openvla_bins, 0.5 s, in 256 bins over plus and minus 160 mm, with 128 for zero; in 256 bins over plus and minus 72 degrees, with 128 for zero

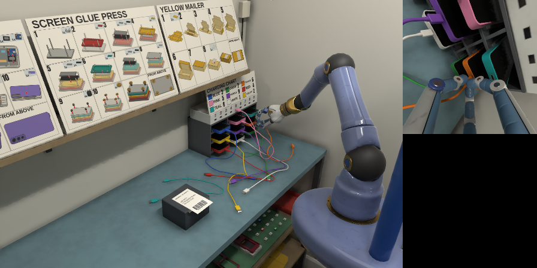R 275 -58 1608, -65 32 69, 24 -77 59, 2, tips 0 -13 145, 1 1 139, -12 6 145. Base. Camera 759, 0 -89 -45

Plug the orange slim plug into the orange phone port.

126 130 129 128 128 128 0 128 128 128 129 129 129 128 128 128 128 128 128
